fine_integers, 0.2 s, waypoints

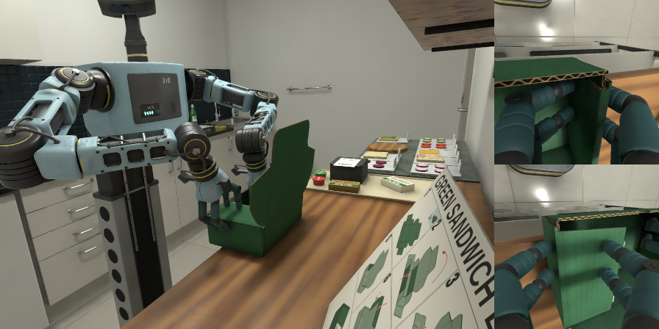R 433 -118 941, 0 42 -91, -1 91 42, 55, tips 19 -34 131, 19 37 131, -19 37 131, -19 -35 131. L 429 99 892, 0 33 -94, -2 94 33, 3, tips 18 11 128, 19 -8 127, -19 -8 127, -19 11 129. Base. Camera 860 -671 1247, -52 81 -25, 85 53 -6
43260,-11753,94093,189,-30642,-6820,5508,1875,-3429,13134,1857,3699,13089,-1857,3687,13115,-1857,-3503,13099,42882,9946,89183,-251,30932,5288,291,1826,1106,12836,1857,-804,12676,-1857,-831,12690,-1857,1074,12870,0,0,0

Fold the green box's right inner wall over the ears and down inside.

43145,-11703,93204,56,-30907,-5617,4667,1875,-2929,13134,1857,3200,13089,-1857,3187,13115,-1857,-3003,13099,42901,9940,88927,-255,30930,5402,0,1833,-1294,11240,1857,1405,11573,-1857,1484,11552,-1857,-2622,9673,1,-1,-2
